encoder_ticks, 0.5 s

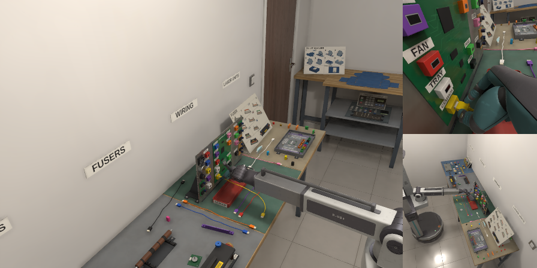R joints 20 86 211 -40 -46 116, 829 -367 920, 71 -8 -70, -18 -98 -7, 0, tips 17 29 122, 17 54 120, 7 33 70, -8 29 64, -17 31 57. Torso joints 601. Base. Camera 378 980 1964, 34 -81 -47, -93 -36 -6
2278,3029,211,1596,1526,3364,0,17,29,122,17,54,120,7,33,70,-8,29,64,-17,31,57,601,0,0,2048

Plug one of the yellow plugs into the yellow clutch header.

2285,2979,186,1421,1696,3614,0,20,49,115,20,39,114,7,33,71,-8,30,64,-16,31,57,601,0,0,2048
